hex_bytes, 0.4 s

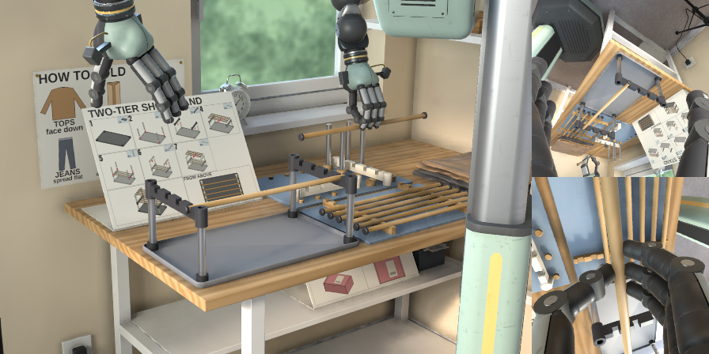R 250 442 1938, 17 96 -24, 55 -30 -78, 5, tips 0 -13 144, 23 10 146, 0 10 146, -23 10 146. L -208 261 1274, 11 97 24, -90 0 43, 126, tips 0 76 145, 23 -74 147, 0 -74 147, -23 -74 147. Base. Camera 666, 0 29 96, 100 -1 0

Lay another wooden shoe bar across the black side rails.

3968E387E86A8047FFFFF800800800800800800800800800800800800806807803800800800000800800800800800800800800800800800800800800800
